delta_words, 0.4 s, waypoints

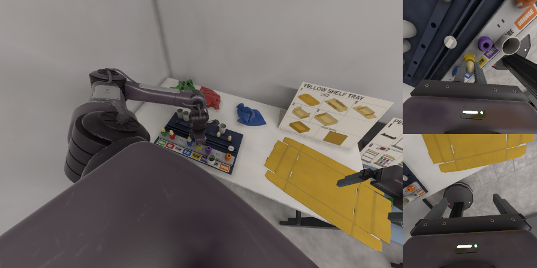R 448 401 49, 0 100 0, 72 0 -69, 110. L -14 643 361, 0 100 0, 20 0 -98, 20. Base. Head 44 57. Camera 1541, 0 84 54, 100 0 0

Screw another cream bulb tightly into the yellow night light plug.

R right 0 L right 0 cw 54 close 19 B500500500 E499500
